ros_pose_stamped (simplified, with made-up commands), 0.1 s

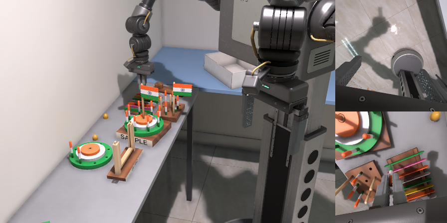R 195 -609 152, 0 0 -100, 47 -88 0, 7. L 495 394 506, 0 0 -100, 0 -100 0, 110. Base. Camera 1019 827 908, -49 -73 -47, -83 56 -2
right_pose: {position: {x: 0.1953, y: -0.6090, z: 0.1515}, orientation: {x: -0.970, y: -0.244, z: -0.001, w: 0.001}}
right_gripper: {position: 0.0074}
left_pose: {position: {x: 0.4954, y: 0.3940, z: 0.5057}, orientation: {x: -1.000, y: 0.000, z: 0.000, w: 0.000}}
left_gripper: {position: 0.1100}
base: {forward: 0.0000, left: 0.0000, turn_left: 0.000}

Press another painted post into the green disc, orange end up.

right_pose: {position: {x: 0.2519, y: -0.6086, z: 0.1574}, orientation: {x: -0.970, y: -0.243, z: -0.001, w: 0.000}}
right_gripper: {position: 0.0004}
left_pose: {position: {x: 0.4952, y: 0.3940, z: 0.5058}, orientation: {x: -1.000, y: 0.000, z: 0.000, w: 0.000}}
base: {forward: 0.0002, left: 0.0000, turn_left: 0.000}
